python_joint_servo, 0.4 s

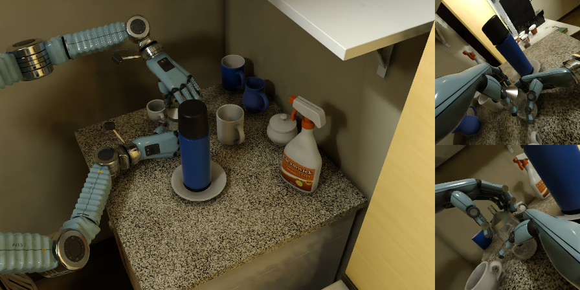R joints 46 2 -49 68 -51 -47 165, 674 153 59, 53 83 -17, 85 -53 8, 59, tips 16 53 129, 25 128 127, 6 129 127, -11 132 123, -28 136 106. L joints 77 42 -48 40 114 -74 -67, 672 133 115, 0 1 -100, -30 95 1, 70, tips 16 -47 128, 25 -133 128, 6 -133 128, -12 -131 123, -27 -132 106. Torso joints 406. Camera 329 -799 956, 32 63 -70, 89 -46 -1
right.servo_j([0.804, 0.035, -0.857, 1.178, -0.898, -0.820, 2.875])
right.gripper.move(0.059)
right.move_thumb(0.016, 0.053, 0.129)
right.move_index(0.025, 0.128, 0.127)
right.move_middle(0.006, 0.129, 0.127)
right.move_ring(-0.011, 0.132, 0.123)
right.move_little(-0.028, 0.136, 0.106)
left.servo_j([1.340, 0.735, -0.846, 0.690, 1.988, -1.294, -1.176])
left.gripper.move(0.070)
left.move_thumb(0.016, -0.047, 0.128)
left.move_index(0.025, -0.133, 0.128)
left.move_middle(0.006, -0.133, 0.128)
left.move_ring(-0.012, -0.131, 0.123)
left.move_little(-0.027, -0.132, 0.106)
torso.move(0.406)

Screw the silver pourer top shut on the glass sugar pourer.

right.servo_j([0.804, 0.034, -0.856, 1.176, -0.894, -0.817, 2.877])
right.gripper.move(0.044)
right.move_thumb(0.015, 0.067, 0.128)
right.move_index(0.024, 0.114, 0.127)
right.move_middle(0.006, 0.119, 0.126)
right.move_ring(-0.011, 0.128, 0.123)
right.move_little(-0.028, 0.134, 0.107)
left.servo_j([1.274, 0.824, -0.856, 0.918, 1.935, -1.139, -0.950])
left.gripper.move(0.071)
left.move_thumb(0.016, -0.045, 0.127)
left.move_middle(0.006, -0.134, 0.127)
left.move_ring(-0.012, -0.133, 0.122)
left.move_little(-0.028, -0.137, 0.106)
